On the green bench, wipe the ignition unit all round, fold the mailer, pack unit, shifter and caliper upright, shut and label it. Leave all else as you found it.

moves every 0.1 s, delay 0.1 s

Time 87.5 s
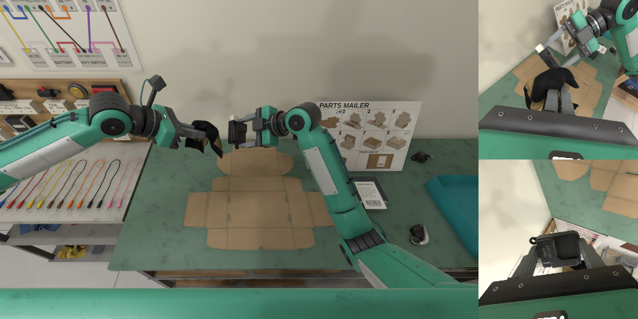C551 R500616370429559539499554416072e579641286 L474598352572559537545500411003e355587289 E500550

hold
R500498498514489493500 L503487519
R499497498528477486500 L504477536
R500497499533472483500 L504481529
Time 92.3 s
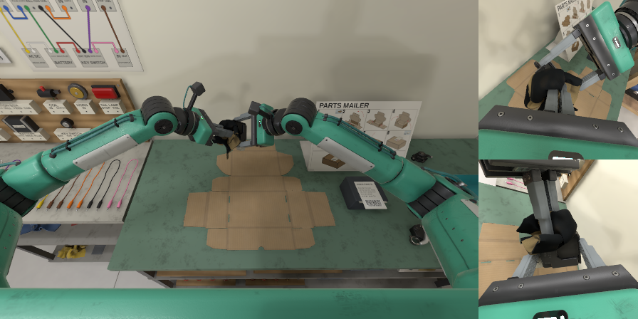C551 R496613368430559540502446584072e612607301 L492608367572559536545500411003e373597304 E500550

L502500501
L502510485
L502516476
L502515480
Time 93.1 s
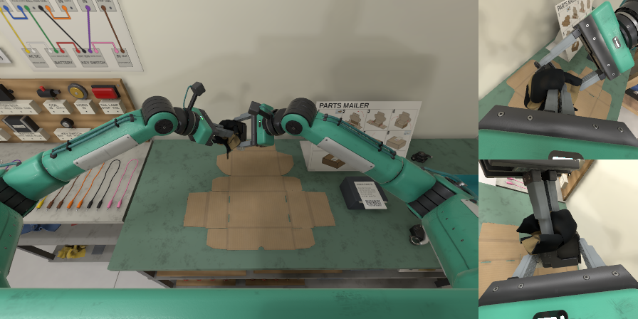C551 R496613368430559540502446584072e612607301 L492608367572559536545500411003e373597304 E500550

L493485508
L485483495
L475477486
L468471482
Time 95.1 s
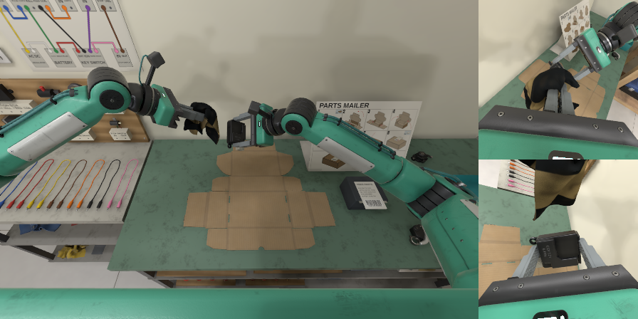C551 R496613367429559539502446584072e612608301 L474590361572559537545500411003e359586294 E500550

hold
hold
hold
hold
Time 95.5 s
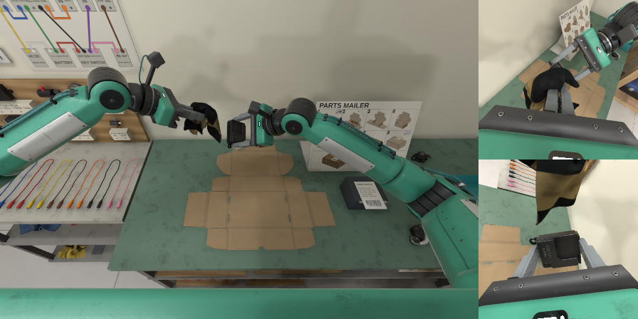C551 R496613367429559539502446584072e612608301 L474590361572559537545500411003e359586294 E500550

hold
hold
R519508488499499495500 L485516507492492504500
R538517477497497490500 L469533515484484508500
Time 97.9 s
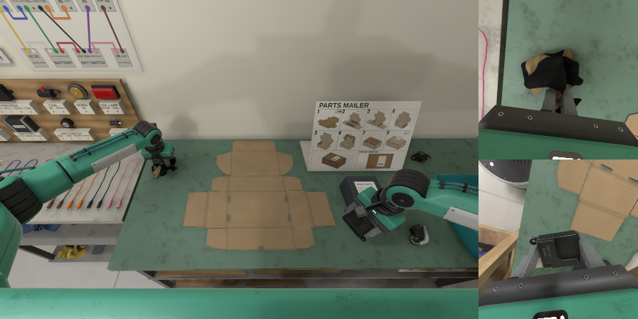C551 R594661309496600502453496588072e657574244 L420678388499599517600501504018e373602301 E500550

R517531489 L500509499
R507533494
R502535497
R501534499 L499499499
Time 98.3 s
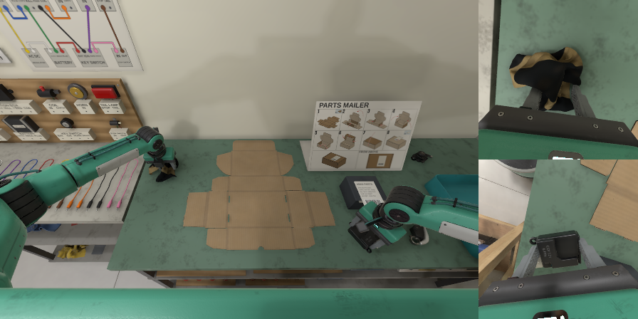C551 R599676306499600500451500587072e657578245 L420681388499598518600501504049e374603301 E500550

R500521499e496510509
R499507499
hold
hold
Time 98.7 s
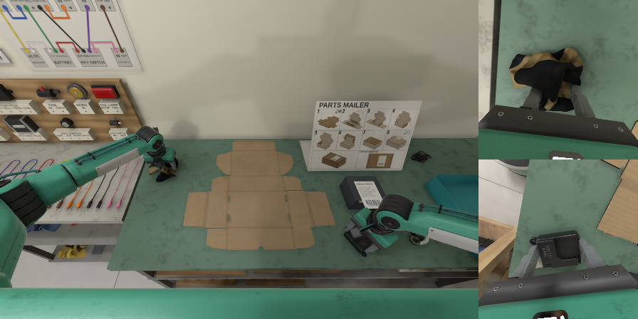C551 R599682306500600500451499587072e656581247 L420681388499598518600501504049e374603301 E500550

hold
hold
R499498500
L499499500
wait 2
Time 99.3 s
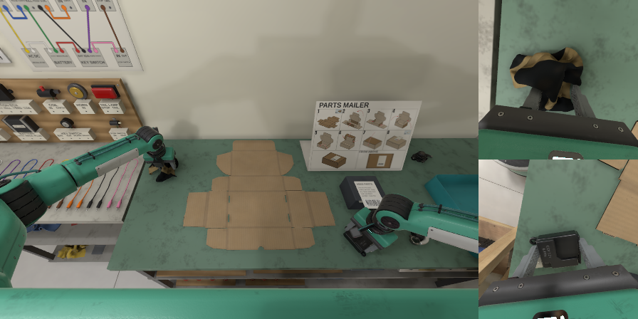C551 R599681306500600500451499587072e656581247 L420681388499598518600501504049e374603301 E500550

hold
R499500499
R499502499
R500504499
R500505499
R500505499
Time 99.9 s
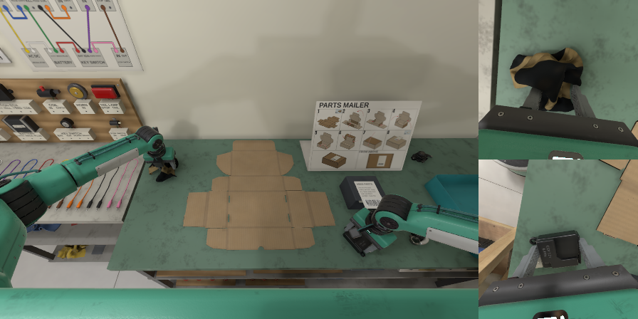C551 R599683306500600500451499587072e656582247 L420681388499598518600501504049e374603301 E500550

R500499499
hold
hold
hold
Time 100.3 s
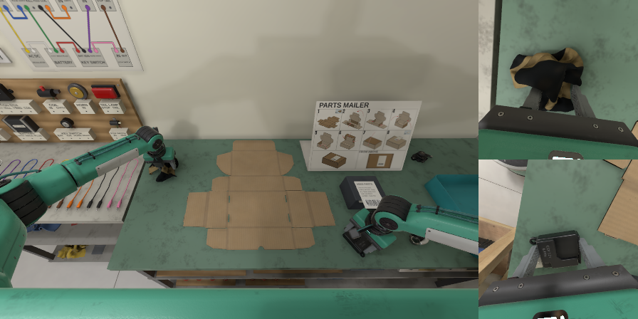C551 R599683306499600500451499587072e656582247 L420681388499598518600501504049e374603301 E500550

hold
hold
R499499499500500500518
hold
hold
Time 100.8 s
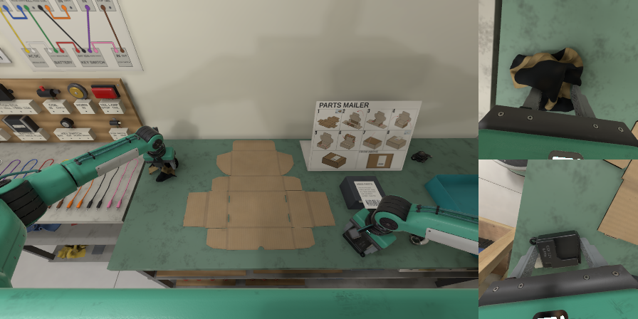C551 R599683306499600500451499587090e656582247 L420681388499598518600501504049e374603301 E500550

R500499499500500499500
hold
hold
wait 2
R499475500 L500475499
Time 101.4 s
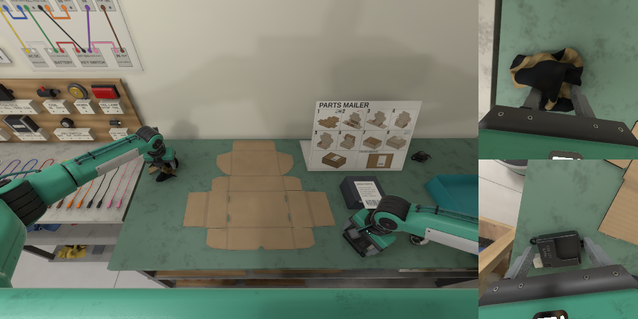C551 R599683306500600500451500587090e655582247 L420681388499598518600501504049e374603301 E500550

R499452500 L501452499
R495445502 L504445498
R491454505 L510454494500501500508
R492471506499502500500 L522466490499503500500
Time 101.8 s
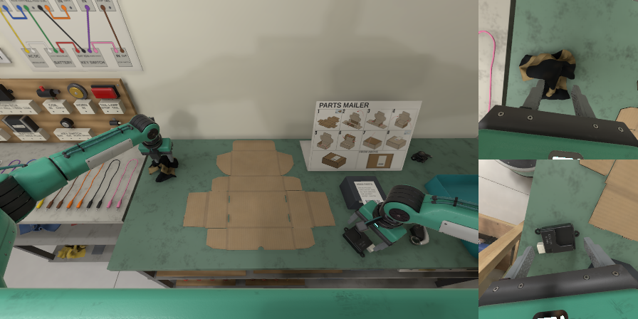C550 R598666307500600501451500587090e657574245 L421663387499598518600501504051e370596301 E500550

R495488504499504501500 L532477485499506500508e504493508
R496496501500505501500 L543488479499508501500e509498510
R497496501500505500500 L549495475499509501509e514503511
R497496501500504500500 L552498473499509500500
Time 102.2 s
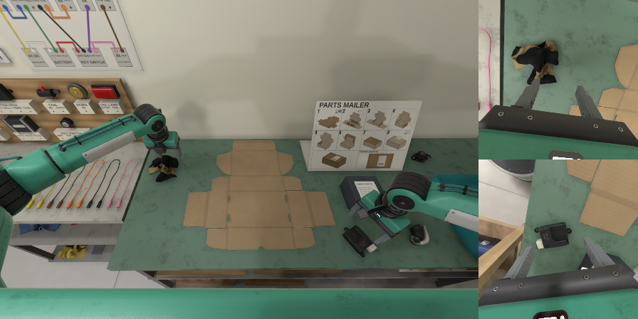C551 R596660308500600500456500590090e657574245 L436655380499598517600502494074e373595304 E500550

R497497501500504500500 L551499474499509500508
R496497501500504500500 L551499474499509501500
R496497502500504500500 L551498474499509501508
R496497502500505500500 L551498474499509500500e527506516
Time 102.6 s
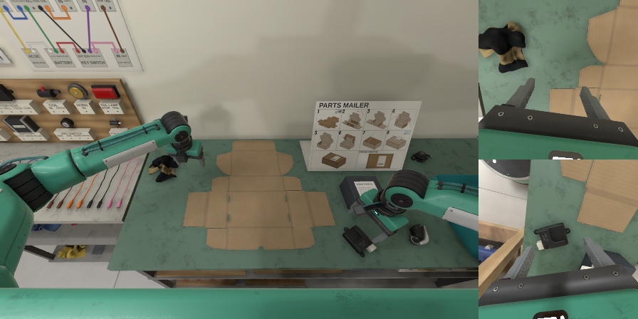C551 R594659310500600500463500593090e657575246 L461655367501599516598503480090e382599309 E500550

R496497501500505500500 L551499474499508500509
R496497501500504500500 L551498474499508500500
R496498502500504500500 L551498474499509500508
R495498502501505500500 L551498474499509500500
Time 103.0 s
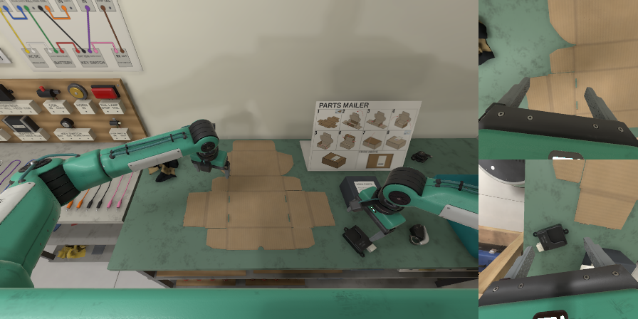C551 R593658310500600500468500595090e656576248 L480655358502599515595503469107e395602316 E500550

R495498502501505500500 L548498476499508500500e537505514
R495498502500504500500 L529499484500505500500
R495497502500504500500 L509499494500502500500
R494497502500505500500
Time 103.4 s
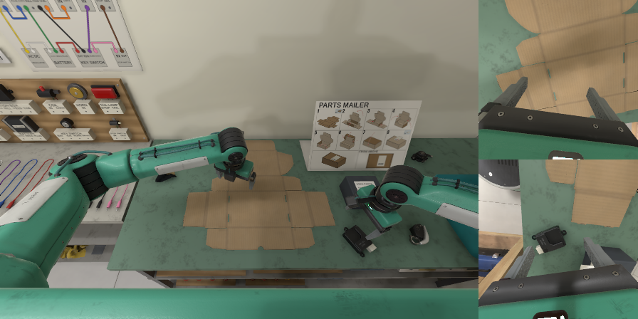C551 R591658312499600500475500597090e655578249 L496654350502599514592504460107e404604319 E500550

R494498502500505500500
R495499503500504500500
R496499503500504500500
R495499502500504500500
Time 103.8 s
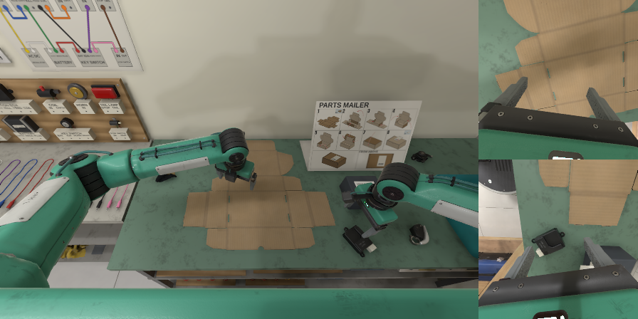C551 R589657313499600500481500598090e655579251 L496654350502599513592503460107e405604319 E500550

R494499502500505500500
R494499502500505500500 L499499499
R495499503500504500500
R495498503500504500500
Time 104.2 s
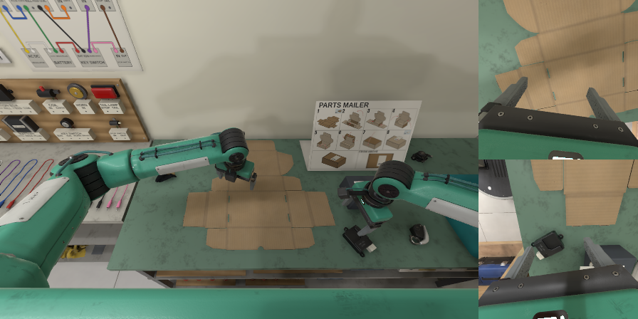C551 R587657315499600500489500599090e654581253 L496654350502599513592503460107e405604319 E500550

R495498503500505500500
R494499502500505500500
R494499502500504500500
R495499503500504500500
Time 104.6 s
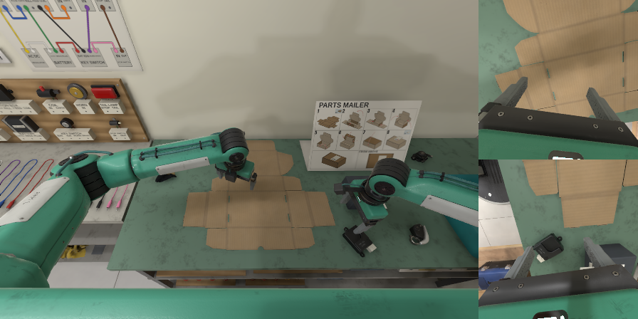C551 R585657316499600500495500600090e653583255 L496654350502599513592503460107e405604319 E500550

R495498503500505500500
R494498503501505500500
R494499503501504500500
R495499502500504500500
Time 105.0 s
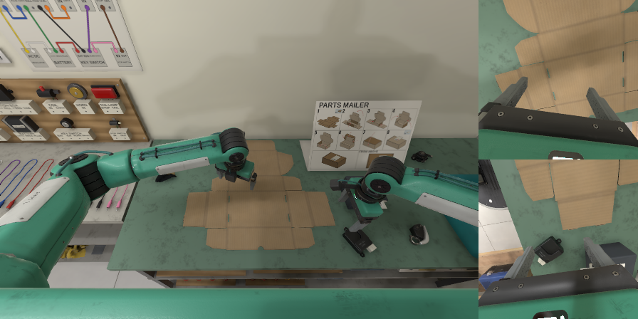C551 R584657318499600500502500600090e652585257 L496654350502599513592503460107e405604319 E500550

R495498502500504500500
R494498503500505500500
R494499503500505500500
R495499503500504500500
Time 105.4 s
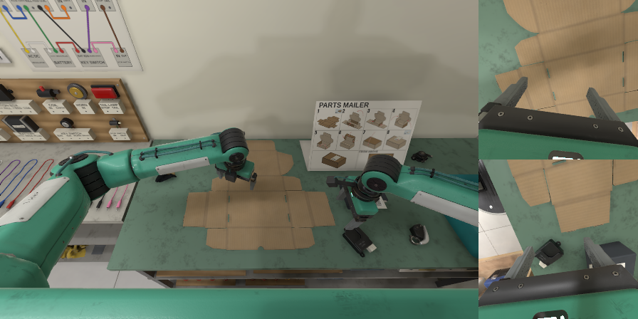C551 R582657319499600500508500600090e651586259 L496654350502599513592503460107e405604319 E500550

R495499502500504500500
R495499502500504500500
R495499502500504500500
R496499502500503500500
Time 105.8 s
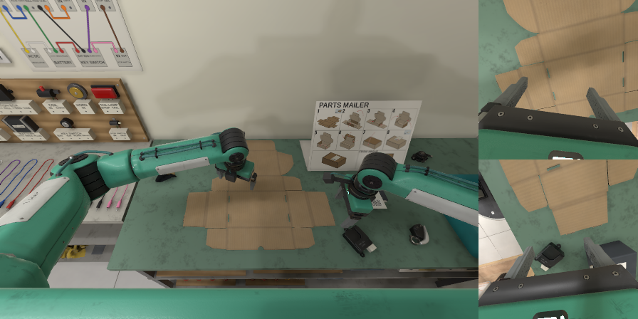C551 R580657321498600500515500599090e650588261 L496654350502599513592503460107e405604319 E500550

R498499500
hold
hold
hold
R497499501500502500500
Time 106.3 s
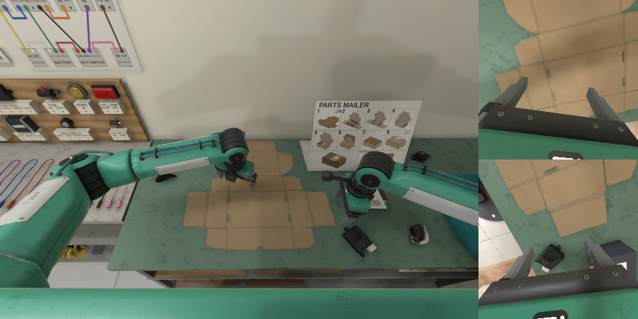C551 R579657321498600500516500599090e650588261 L496654350502599513592503460107e405604319 E500550

R495499502500504500500
R494498503500504500500
R494498503500504500500
R494499502500505500500e497501507
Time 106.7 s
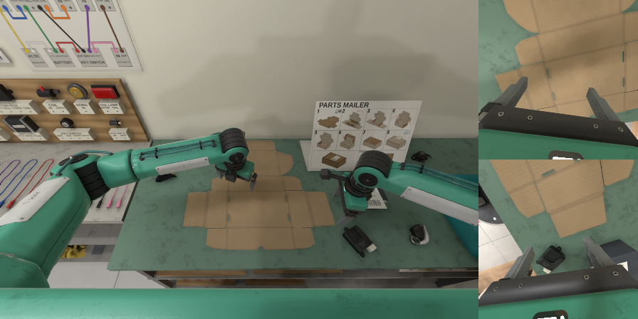C551 R578657322498600500521501598090e649590263 L496654350502599513592503460107e405604319 E500550

R495499502500505500500
R495499503500504500500
R495498503501504500500
R494498503501504500500
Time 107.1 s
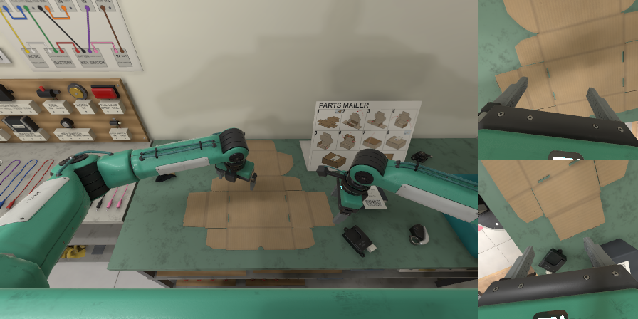C551 R576657324498600500528501596090e648590265 L496654350502599513592503460107e405604319 E500550

R494499502500505500500
R495499503500505500500
R495499503500504500500
R495498502500504500500
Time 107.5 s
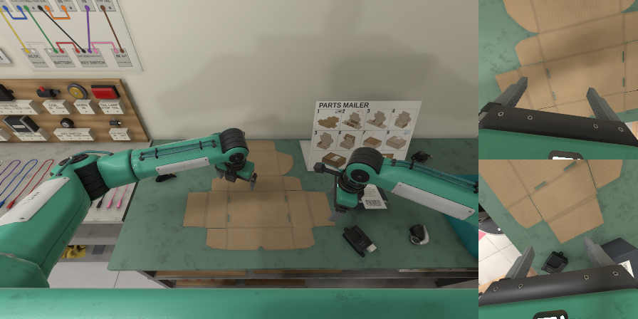C551 R574657325498600500534501594090e647592267 L496654350502599513592503460107e405604319 E500550

R494498502500504500500
R494499503500505500500
R494499503500505500500
R495499502500505500500
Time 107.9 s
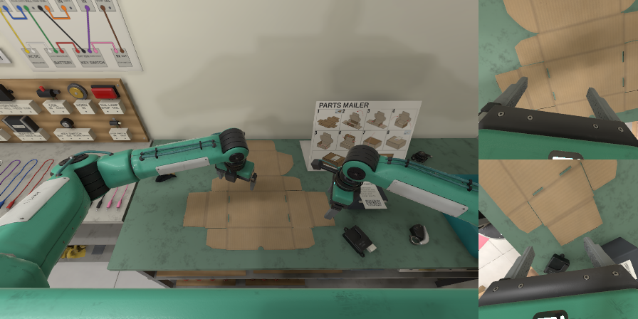C551 R572657327498600500540501591090e645593269 L496654350502599513592503460107e405604319 E500550

R495499502500504500500
R495499502500504500500
R495498503500504500500
R495499503500505500500
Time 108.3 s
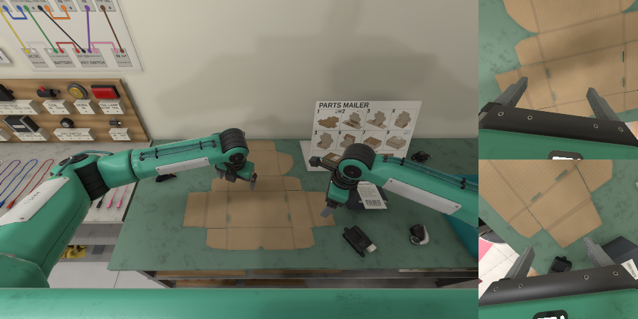C551 R570656329498600500547501588090e644595270 L496654350502599513592503460107e405604319 E500550

R494499503500505500500
R494499502500504500500
R494498502500504500500
R495498503500505500500
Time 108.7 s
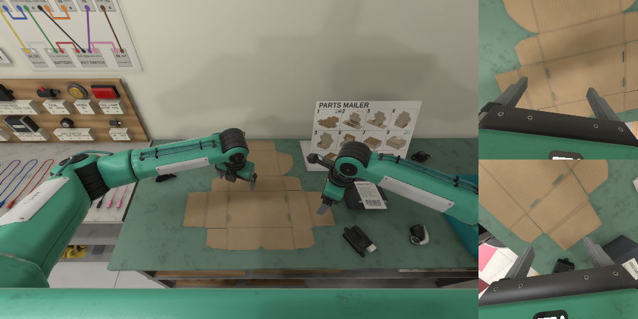C551 R568657330498600500552502585090e643596272 L496654350502599513592503460107e405604319 E500550

R495499503500505500500
R494499503500504500500
R494499502500504500500
R495498502500504500500
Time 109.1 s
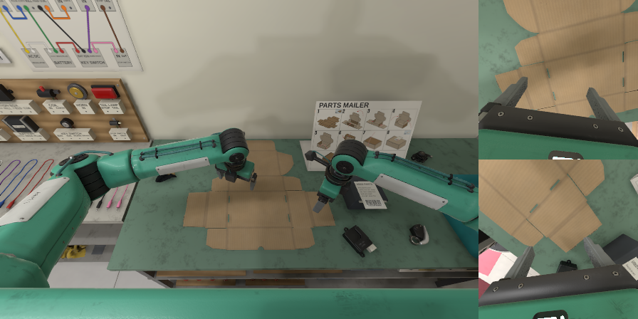C551 R566656332497600500558502582090e641598274 L496654350502599513592503460107e405604319 E500550

R495499502500504500500
R494499503500505500500
R494499503500505500500
R494498503500504500500
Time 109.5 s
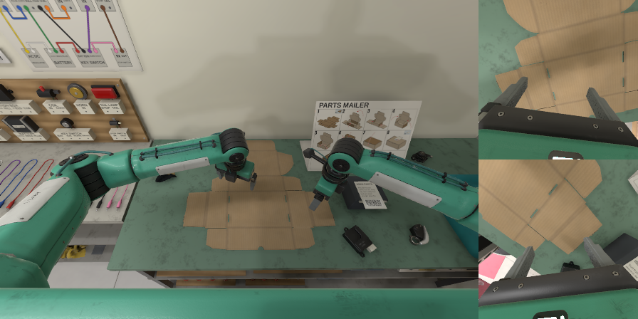C551 R564656333497600500563502577090e639599276 L496654350502599513592503460107e405604319 E500550

R495498502500504500500
R495499502500505500500
R495499502500505500500
R494499503500504500500
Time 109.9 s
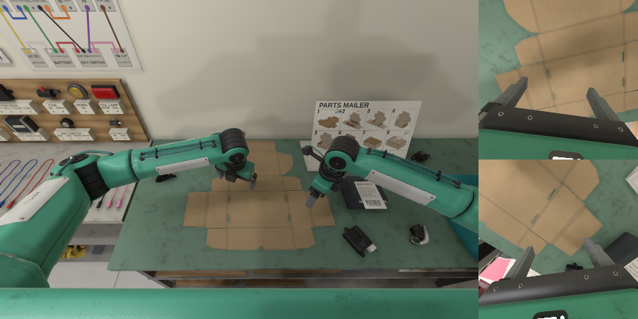C551 R562656335497600500568502573090e638600278 L496654350502599513592503460107e405604319 E500550

R494499503500504500500
R495499503500505500500
R495498503501505500500
R495498502501504500500
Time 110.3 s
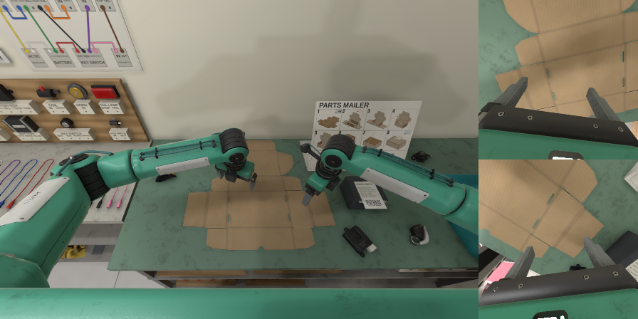C551 R561656336497600500573502568090e636601279 L496654350502599513592503460107e405604319 E500550

R494498502500504501500
R494499503500505501500
R495499503500504500500
hold
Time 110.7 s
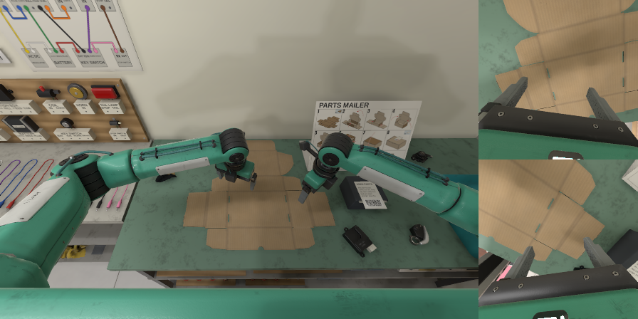C551 R558656338496600500577503563090e635603281 L496654350502599513592503460107e405604319 E500550

R498499500500501500500
R499499499
hold
hold
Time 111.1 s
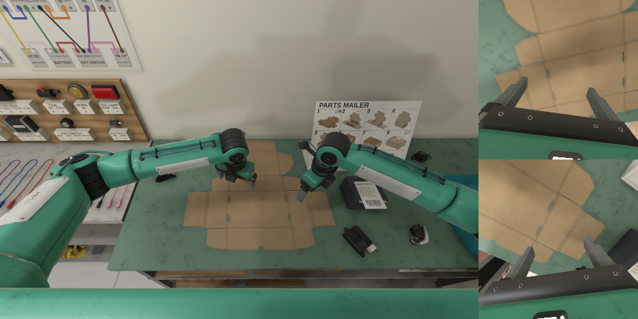C551 R558656338496600500578503562090e634603281 L496654350502599513592503460107e405604319 E500550

R497499500500502500500
R495499502500503500500
R495499503500504500500
R495498503500505500500
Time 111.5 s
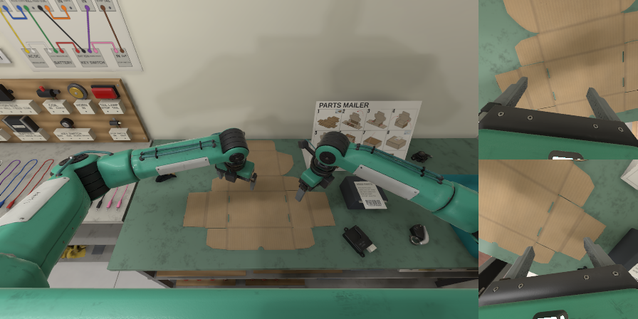C551 R557656339496600500581503559090e633604282 L496654350502599513592503460107e405604319 E500550

R495498502500505500500
R495499502500504500500
R495499503500504500500
R494499503500505500500
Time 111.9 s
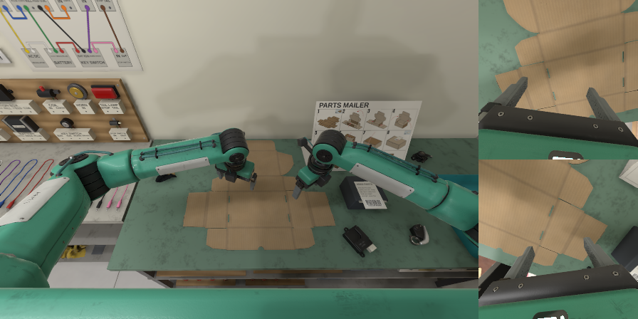C551 R555656340496600500584504554090e631605284 L496654350502599513592503460107e405604319 E500550

R494499503500505500500
R495499502500504500500
R495498502500504500500
R495498502500504500500
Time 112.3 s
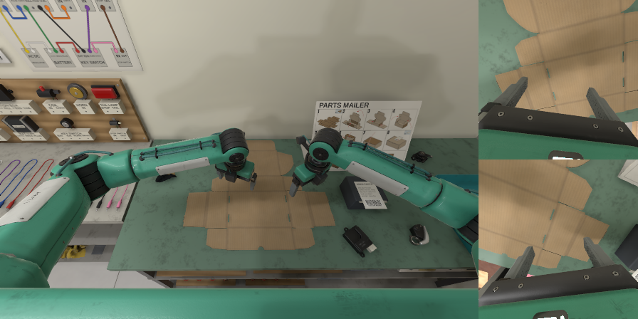C551 R553655342496600500588504547090e630606285 L496654350502599513592503460107e405604319 E500550

R494499503500505500500
R495499503500505500500
R495499503500504500500
R495498502500504500500
